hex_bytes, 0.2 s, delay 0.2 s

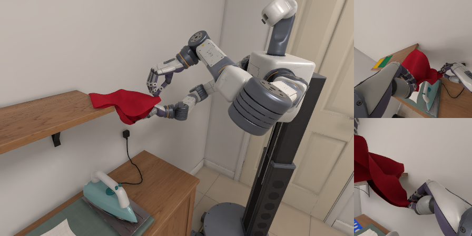R -163 387 753, -69 37 -62, -68 -63 38, 0, tips 14 41 125, 22 50 126, 4 49 126, -13 47 122, -28 88 110. L -61 232 669, -22 98 -1, 97 22 7, 0, tips 14 -46 122, 16 -59 125, 3 -57 125, -12 -52 122, -28 -54 109. Base. Camera 751, 2 45 89, 100 -5 0

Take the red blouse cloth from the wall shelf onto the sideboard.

81988D8BF83E76364FFFF80080080080080080080080080080080080080080080073686D963818821851FFF800800800800800800800800800800800800800800800800800800
